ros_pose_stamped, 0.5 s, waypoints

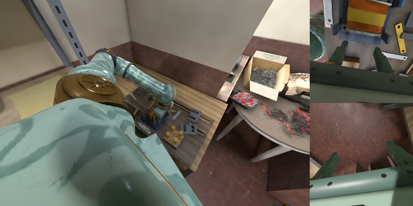R 370 -187 976, 0 -1 -100, 0 100 -1, 110. L 309 360 897, -1 4 -100, 95 30 1, 60. Base. Head 60 48. Camera 85 68 1437, 34 58 -74, 86 -51 0
right_pose: {position: {x: 0.3702, y: -0.1869, z: 0.9765}, orientation: {x: -0.001, y: 1.000, z: -0.003, w: 0.001}}
right_gripper: {position: 0.1100}
left_pose: {position: {x: 0.3088, y: 0.3599, z: 0.8970}, orientation: {x: -0.593, y: -0.805, z: -0.014, w: 0.015}}
left_gripper: {position: 0.0602}
base: {forward: 0.0000, left: 0.0000, turn_left: 0.000}
head: {pan: 1.039, tilt: 0.835}

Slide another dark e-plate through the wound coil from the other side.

right_pose: {position: {x: 0.3700, y: -0.1872, z: 0.9770}, orientation: {x: 0.000, y: 1.000, z: 0.000, w: 0.000}}
left_pose: {position: {x: 0.3833, y: 0.2729, z: 0.9437}, orientation: {x: -0.819, y: -0.567, z: -0.082, w: 0.006}}
left_gripper: {position: 0.0372}
base: {forward: 0.0000, left: 0.0002, turn_left: -0.001}
head: {pan: 1.038, tilt: 0.835}
